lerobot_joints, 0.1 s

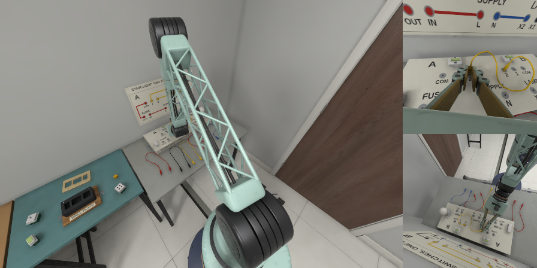R joints 15 57 126 -1 -57 1, 870 -212 875, 79 -19 -58, -24 -97 -2, 11. Torso joints 197. Base. Camera 42 157 1631, 55 -47 -69, -65 -76 0
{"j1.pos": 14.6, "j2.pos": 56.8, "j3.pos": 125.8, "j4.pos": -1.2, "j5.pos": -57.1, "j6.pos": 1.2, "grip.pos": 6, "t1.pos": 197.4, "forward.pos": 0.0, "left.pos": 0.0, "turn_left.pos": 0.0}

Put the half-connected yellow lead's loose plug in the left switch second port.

{"j1.pos": 14.6, "j2.pos": 57.4, "j3.pos": 125.5, "j4.pos": -1.2, "j5.pos": -57.2, "j6.pos": 1.2, "grip.pos": 0, "t1.pos": 197.3, "forward.pos": 0.0, "left.pos": -0.1, "turn_left.pos": 0.0}
